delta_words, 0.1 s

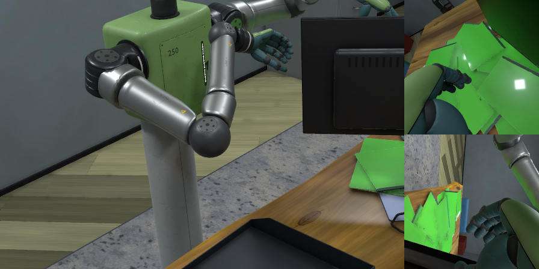R 171 671 1668, 78 61 -10, 19 -9 98, 43, tips 15 18 124, 21 76 125, 4 76 125, -12 76 122, -27 78 109. L 454 652 1790, 0 100 0, -95 0 31, 96, tips 15 12 123, 21 -106 124, 4 -106 125, -13 -107 122, -28 -104 102. Camera 1079, -4 46 88, 100 8 0

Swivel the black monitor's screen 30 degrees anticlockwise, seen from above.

R right 30 down 23 near 5 tipaway 0 close 7t500504500i500495500m500495500r500495500l500495500 L right 0
